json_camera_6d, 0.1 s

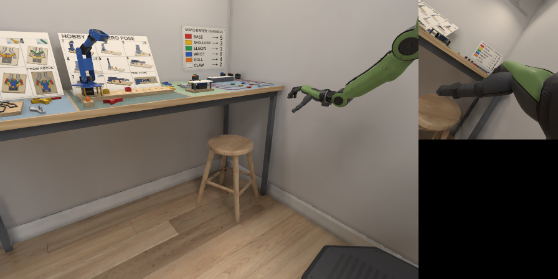R 421 -186 1110, -45 41 79, -41 -88 23, 69, tips 94 -5 93, 21 80 125, 4 77 123, -12 71 115. Base. Camera 990, 0 -93 -37
{"arm": {"position": [0.421, -0.186, 1.110], "rotation": [-0.795, 0.220, -0.565, -0.406, -0.885, 0.228], "gripper": 0.069, "thumb": [0.094, -0.005, 0.093], "index": [0.021, 0.080, 0.125], "middle": [0.004, 0.077, 0.123], "ring": [-0.012, 0.071, 0.115]}, "base": [0.000, 0.000, 0.000]}

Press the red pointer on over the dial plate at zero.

{"arm": {"position": [0.420, -0.164, 1.120], "rotation": [-0.793, 0.221, -0.567, -0.409, -0.884, 0.228], "gripper": 0.067, "thumb": [0.104, -0.001, 0.083], "index": [0.021, 0.080, 0.125], "middle": [0.004, 0.080, 0.125], "ring": [-0.012, 0.075, 0.119]}, "base": [0.000, 0.000, 0.000]}
